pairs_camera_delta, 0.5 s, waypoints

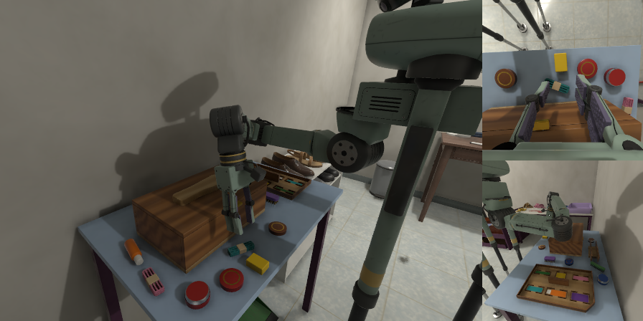R 3 149 562, 14 97 18, -67 23 -70, 46. Base. Camera 456, 3 -93 -36

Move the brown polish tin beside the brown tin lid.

position x=-90 y=-84 z=+46 rotation rx=+2.7 ry=+11.0 rz=+7.9 grip=+21 | base forward=+0 left=+0 turn_left=+0.0
